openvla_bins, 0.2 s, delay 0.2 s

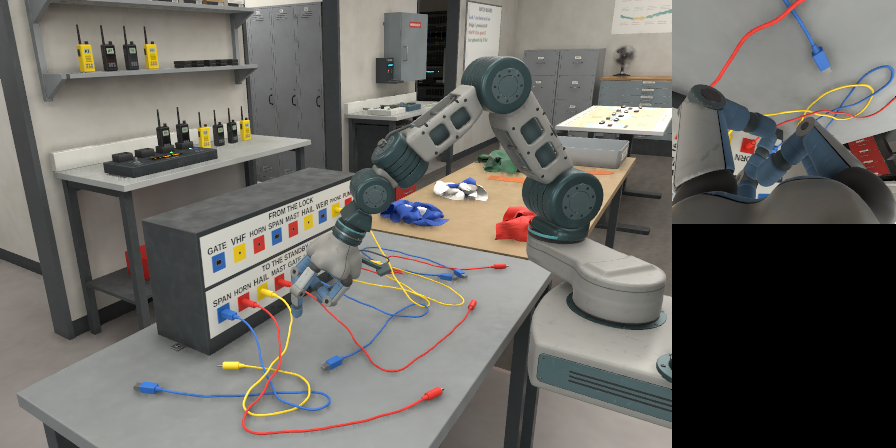R -53 163 1021, -45 86 26, -59 -6 -81, 34, tips 0 -25 127, -23 0 99, 0 29 158, -28 0 157. Base. Camera 571, -2 -95 -31

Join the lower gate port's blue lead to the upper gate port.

145 136 121 128 90 113 55 128 128 128 128 128 128 128 128 128 128 128 128 128 128 128
